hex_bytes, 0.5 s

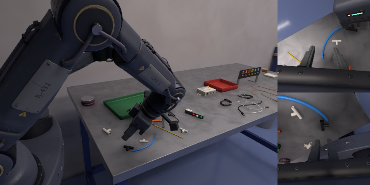R -30 370 520, -56 82 14, -25 0 -97, 16. L 76 370 593, -8 82 -57, -99 0 14, 42. Camera 427, 1 38 92, 100 -3 0

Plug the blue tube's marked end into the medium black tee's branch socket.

800800800800800800DA97697FE958800800800D4B
